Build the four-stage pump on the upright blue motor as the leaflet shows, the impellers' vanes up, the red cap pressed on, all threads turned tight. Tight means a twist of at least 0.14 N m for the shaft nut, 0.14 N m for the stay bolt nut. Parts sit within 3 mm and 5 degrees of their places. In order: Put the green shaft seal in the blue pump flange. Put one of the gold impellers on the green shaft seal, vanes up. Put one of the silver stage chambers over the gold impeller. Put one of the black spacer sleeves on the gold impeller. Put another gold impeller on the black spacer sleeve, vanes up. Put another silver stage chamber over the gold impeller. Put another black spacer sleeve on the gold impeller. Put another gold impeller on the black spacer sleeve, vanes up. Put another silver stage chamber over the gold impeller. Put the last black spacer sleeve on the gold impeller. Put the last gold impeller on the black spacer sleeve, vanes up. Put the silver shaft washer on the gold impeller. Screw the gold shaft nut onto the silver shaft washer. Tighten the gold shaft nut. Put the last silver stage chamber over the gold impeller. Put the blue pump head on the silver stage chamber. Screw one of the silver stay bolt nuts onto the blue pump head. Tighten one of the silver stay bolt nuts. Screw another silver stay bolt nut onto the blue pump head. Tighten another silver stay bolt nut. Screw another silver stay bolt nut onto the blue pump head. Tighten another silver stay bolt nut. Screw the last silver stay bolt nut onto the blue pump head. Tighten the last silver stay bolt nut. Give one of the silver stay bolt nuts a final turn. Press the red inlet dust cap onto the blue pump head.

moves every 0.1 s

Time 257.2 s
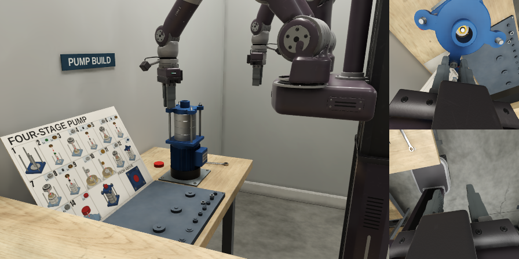C514 R568537575500600500537500593045e593420546 L479547508500600500554500416020e521444477

L501499499499444500500
L501500499499444500500
L501500500499444500500
L501499499500444500500
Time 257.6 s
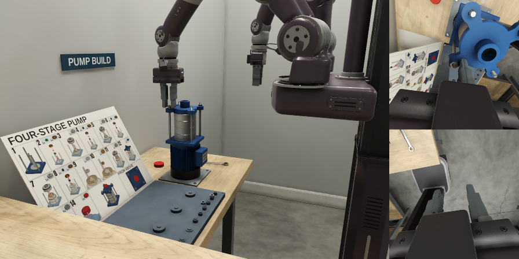C514 R568537575500600500537500593045e593420546 L479547508500600500599500484020e521444477

L501499499500444500500
L501499499500444500500
L500499499499444500500
L500499499499444500500
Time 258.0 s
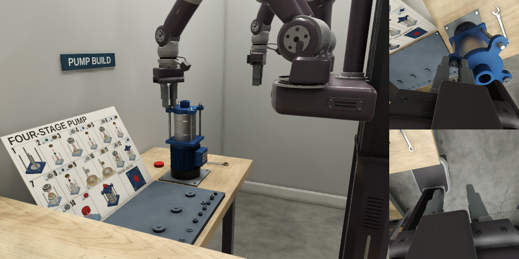C514 R568537575500600500537500593045e593420546 L479547508500600500584500554020e521444477

L501500499500444500500
L501500499500444500500
L501499499500444500500
L501499499500444500500
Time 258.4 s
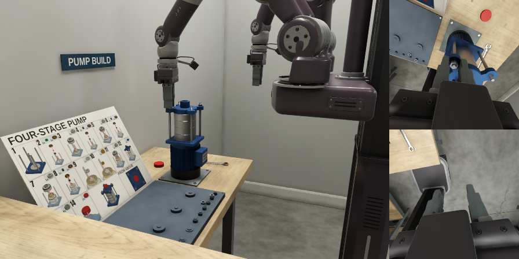C514 R568537575500600500537500593045e593420546 L479547508500600500506500600020e521444477

L501499499500444500500
L500499499499444500500
L500499499499444500500
L501499499500444500500
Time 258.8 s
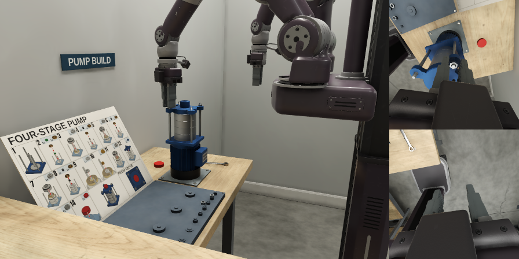C514 R568537575500600500537500593045e593420546 L479547508500600500430501571020e521444477

L501499499500444500500
L501499499499444500500
L501499499499448501500
L501499500500467501500
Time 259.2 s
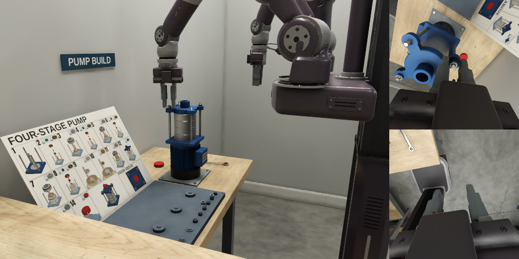C514 R568537575500600500537500593045e593420546 L479547508500600499400500498020e521444477

hold
hold
hold
L500500499500501500480
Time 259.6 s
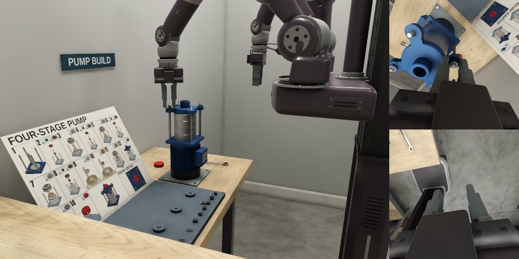C514 R568537575500600500537500593045e593420546 L479547508500600500401500488020e521444477

L501500499500504500500
L501499499500513500500
L501499499500524500500
L501499499501538500500
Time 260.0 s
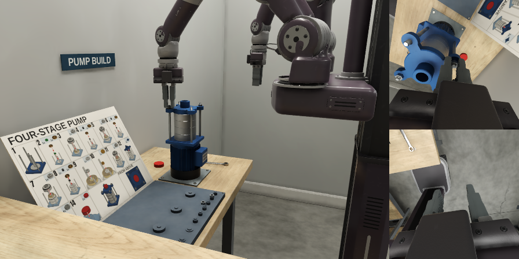C514 R568537575500600500537500593045e593420546 L479547508500600500401500514012e521444477

L500499499501550500500
L500499499500555500500
L500499499500556500500
L500499499501556500500
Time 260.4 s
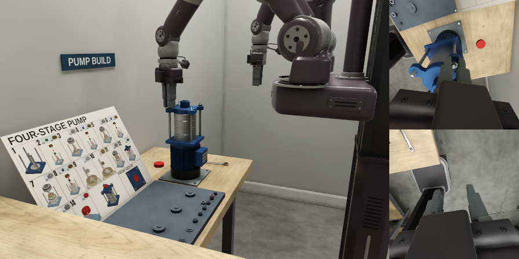C514 R568537575500600500537500593045e593420546 L479547508500600500442500581012e521444477

L500499499501556500500
L500499499500556500500
L500499499500556500500
L500499499501556500500
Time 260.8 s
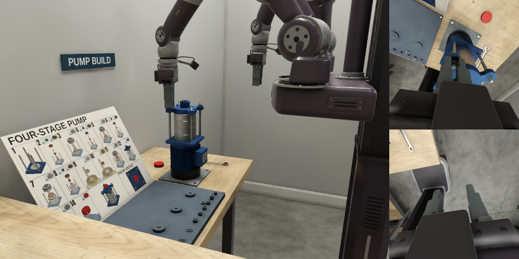C514 R568537575500600500537500593045e593420546 L479547508500600500522500598012e521444477

L500499499501556500500
L500499499501556500500
L500499499501556500500
L500499499500556500500
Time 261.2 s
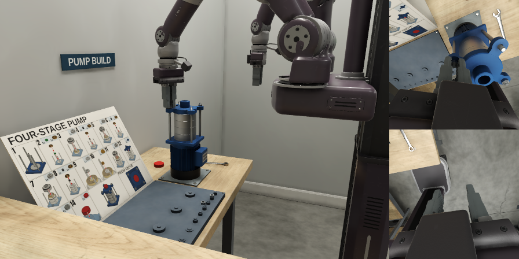C514 R568537575500600500537500593045e592420546 L479547508500600500587500549012e521444477

L500499499500556500500
L500499499501556500500
L500499499501556500500
L500499499501556500500
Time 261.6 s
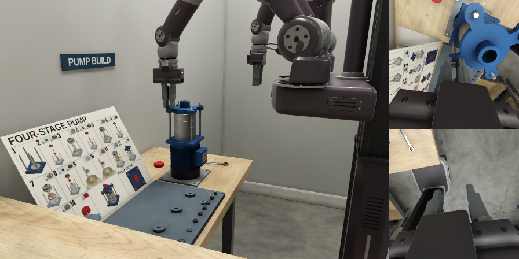C514 R568537575500600500537500593045e593420546 L479547508500600500595500469012e521444477

L501499499501556500500
L501499499501556500500
L501499499501556500500
L501499499501556500500
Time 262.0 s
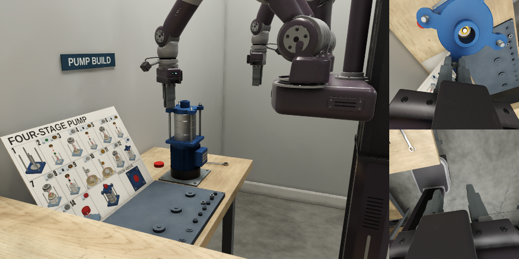C514 R568537575500600500537500593045e593420546 L479547508500600500540500409012e521444477

L501499499501556500500
L501499499501556500500
L501499499501553500500
L501499499501533500500
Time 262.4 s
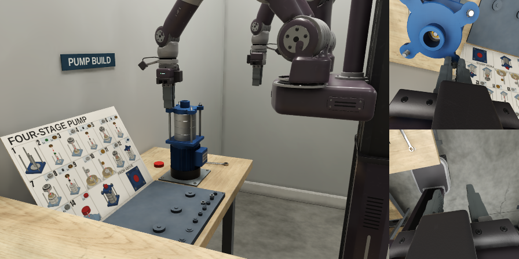C514 R568537575500600500537500593045e593420546 L479547508500600500465500406012e521444477

L501499499501512500500
hold
hold
L501499499500499500510
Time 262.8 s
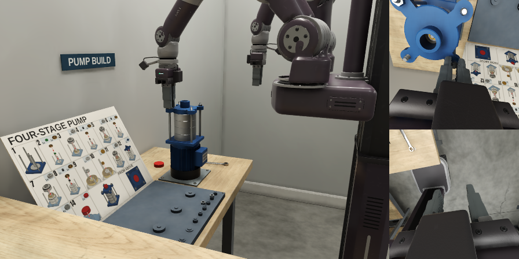C514 R568537575500600500537500593045e593420546 L479547508500600500461500408013e521444477

L501499499500496500508
L501499499500487500500
L500499499500476500500
L500499499500462500500
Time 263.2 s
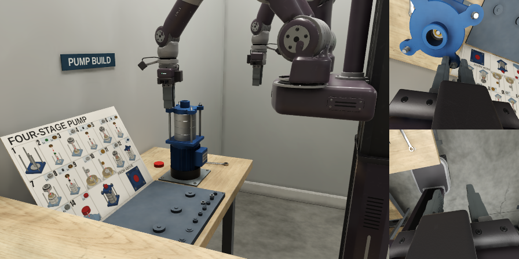C514 R568537575500600500537500593045e593420546 L479547508500600500486500401020e521444477

Re500501500 L500499499500450500500e498497502
L501499499500445500500
L501500499499444500500
L501500499499444500500
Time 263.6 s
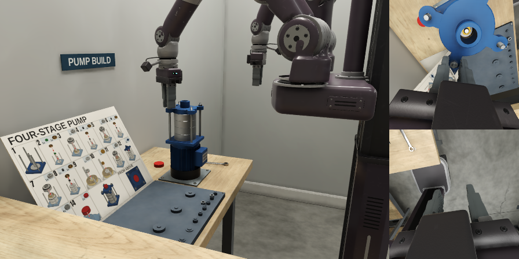C514 R568537575500600500537500593045e593420546 L479547508500600500562500422020e521443478

L501499499500444500500
L501499499500444500500
L501499499499444500500
L501499499499444500500
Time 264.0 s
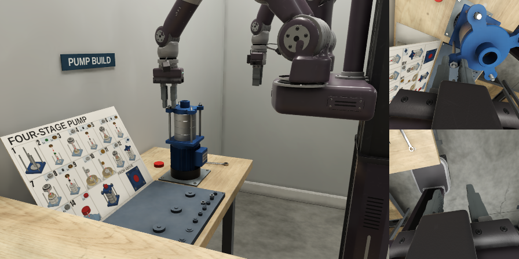C514 R568537575500600500537500593045e593420546 L479547508500600500599500484020e521443478

L500499499500444500500
L500499499500444500500
L501499499499444500500
L501499500499444500500
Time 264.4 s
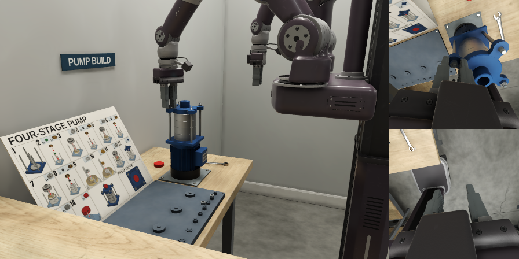C514 R568537575500600500537500593045e593420546 L479547508500600499571500570020e521443478

L501499500500444500500
L501499499500444500500
L500499499500444500500
L500499499500444500500
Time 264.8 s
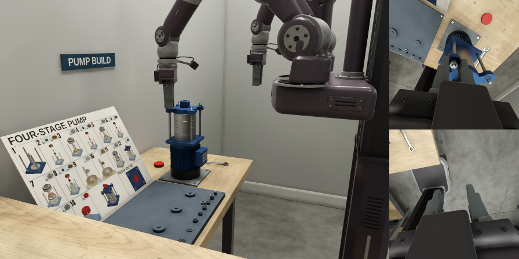C514 R568537575500600500537500593045e593420546 L479547508500600500506500600020e521444478

L501499499499444500500
L501499499499444500500
L501499499500444501500
L500500499500444501500
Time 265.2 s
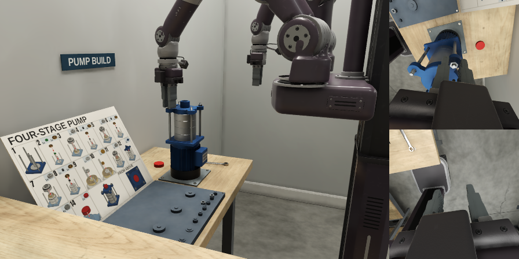C514 R568537575500600500537500593045e593420546 L479547508500600500423500564020e521444478

L500499499500444500500
L501499499500444500500
L501499499499448500500
L501499499499468500500
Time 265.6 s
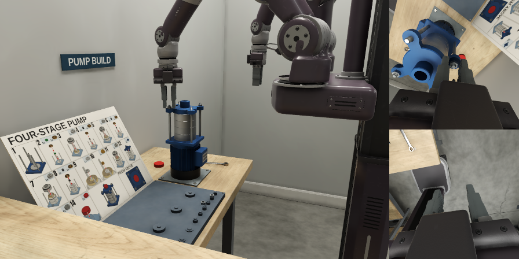C514 R568537575500600500537500593045e593420546 L479547508501600500400500492020e521444478

L501499500500488500500
hold
hold
L500499499500502501480
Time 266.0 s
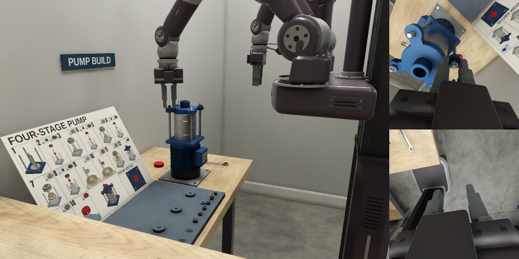C514 R568537575500600500537500593045e593420546 L479547508500600500401500488020e521444478

L500499499500504500500
L501500499500513500500
L500500499501524500500
L500500499501538500500
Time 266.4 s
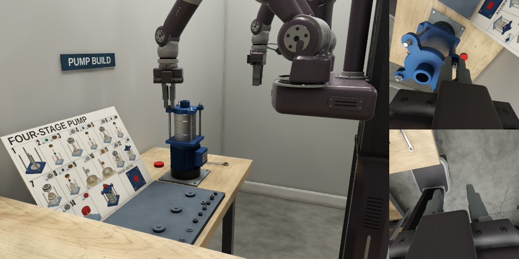C514 R568537575500600500537500593045e593420546 L479547508500600500401500514012e521444478

L500500499501550500500
L500500499500555500500
L500500499500556500500
L500500499501556500500
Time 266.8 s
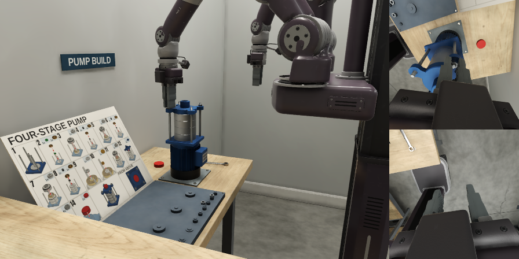C514 R568537575500600500537500593045e593420546 L479547508500600500443500582012e521444478

L500500499501556500500
L500500499501556500500
L500500499500556500500
L500500499500556500500
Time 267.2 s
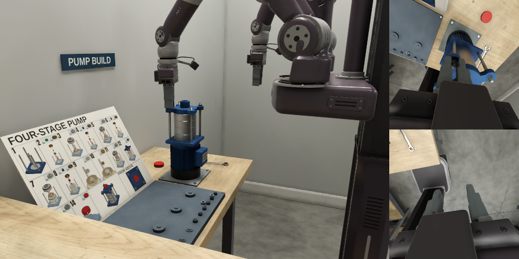C514 R568537575500600500537500593045e593420546 L479547508500600500522500597012e521444478

L500500499501556500500
L500500499501556500500
L500500499501556500500
L500500499501556500500
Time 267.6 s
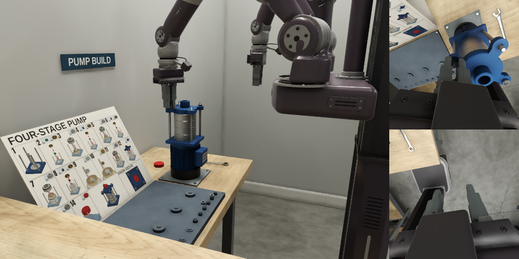C514 R568537575500600500537500593045e593420546 L479547508500600500587500549012e521444478

L500500499501556500500
L500500499501556500500
L500500499501556500500
L500500499501556500500
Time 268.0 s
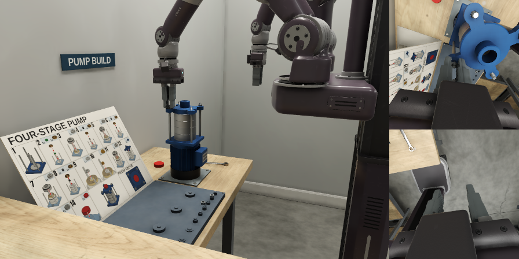C514 R568537575500600500537500593045e593420546 L479547508500600500598500478012e521444478

L501500499501556500500
L501500499501556500500
L501500499501556500500
L501500499501556500500
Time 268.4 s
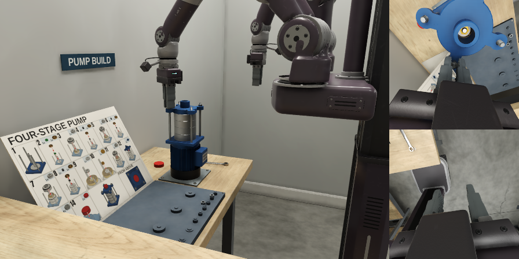C514 R568537575500600500537500593045e593420546 L479547508500600500540500408012e521444477

L501500499501556500500
L501500499501555500500
L501500499501552500500
L501500499501533500500
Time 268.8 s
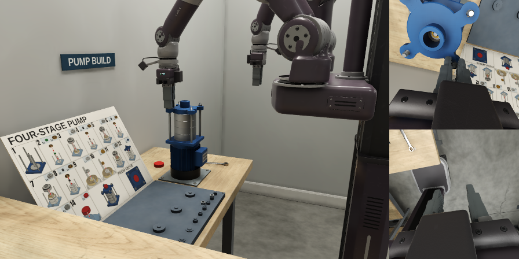C514 R568537575500600500537500593045e593420546 L479547508500600500471500404012e521444477

L501500499500512500500
hold
hold
L501500499500499500510
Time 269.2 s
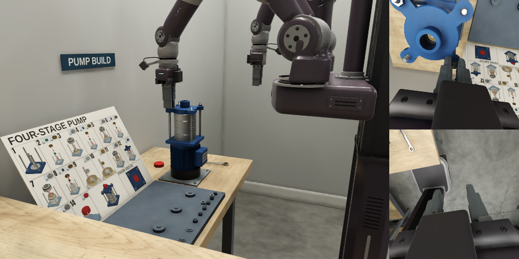C514 R568537575500600500537500593045e593420546 L479547508500600500461500408017e521444478

L501500499500496500508
L500499499500487500500
L500499499500476500500
L500499499500462500500
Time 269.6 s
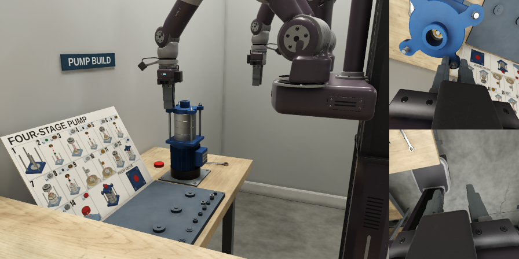C514 R568537575500600500537500593045e593420546 L479547508500600500486500401020e521444478

L501499499500450500500
L501499499500445500500
L501499499499444500500
L500499499499444500500
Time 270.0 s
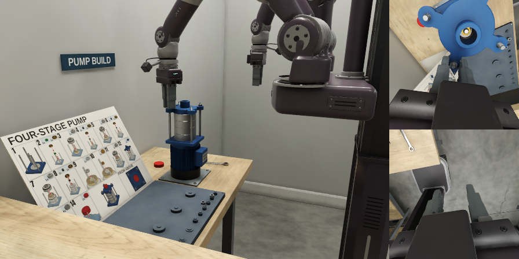C514 R568537575500600500537500593045e593420546 L479547508500600500562500422020e521444477

L500499500499444500500
L501499499499444500500
L501499499500444500500
L501499499500444501500
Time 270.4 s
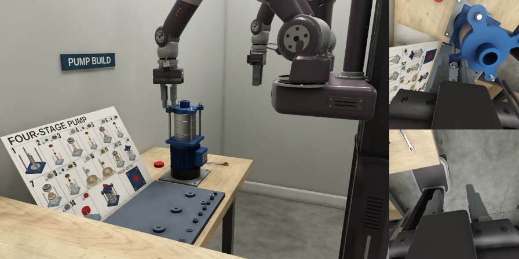C514 R568537575500600500537500593045e593420546 L479547508500600500600500494020e521444477

L501499499499444500500
L501499499499444500500
L500500499500444500500
L500500499500444500500
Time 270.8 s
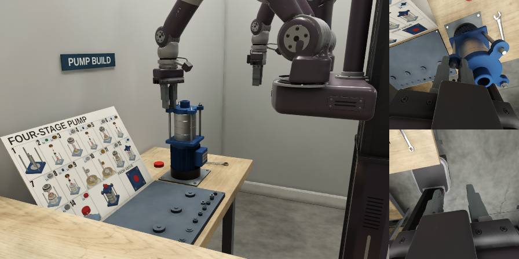C514 R568537575500600500537500593045e593420546 L479547508500600500572500570020e521444477

L501499499500444500500
L501499500500444500500
L501499500500444500500
L501499499499444500500
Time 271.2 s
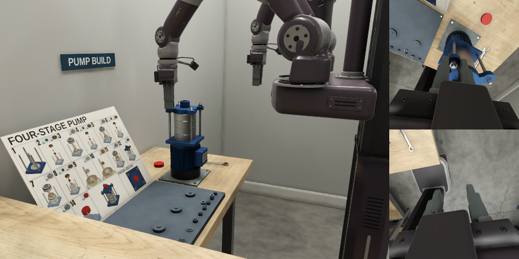C514 R568537575500600500537500593045e593420546 L479547508500600500496500600020e521444477

L501499499499444500500
L500499499500444500500
L500499499500444500500
L501499499500444500500
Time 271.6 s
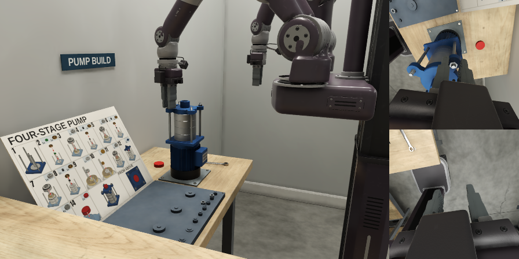C514 R568537575500600500537500593045e593420546 L479547508500600500423500564020e521444477

L501499499499444501500
L501499499499444501500
L501499499500448500500
L501500499500467500500
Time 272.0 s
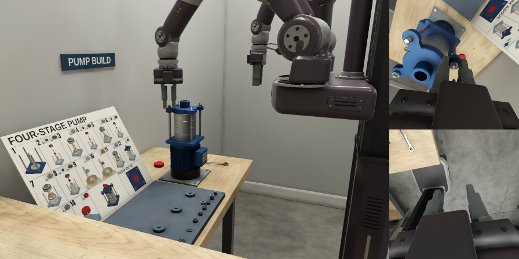C514 R568537575500600500537500593045e593420546 L479547508500600500400500492020e521444477

L500500499500488500500
hold
hold
L501499499500502500480
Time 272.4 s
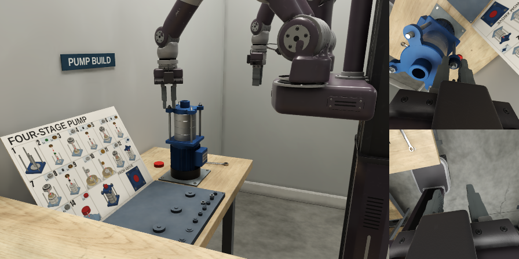C514 R568537575500600500537500593045e593420546 L479547508500600500401500488020e521444477

L501499499500504500500
L501499499500512500500
L500499499501523500500
L500499499501536500500
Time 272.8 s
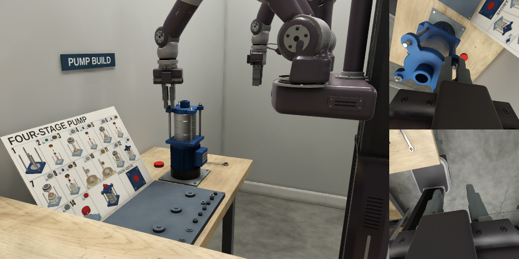C514 R568537575500600500537500593045e593420546 L479547508501600500401501513012e521444477

L501499499501546501500
L501499499500550501500
L501499499500550500500
L501499499501550500500
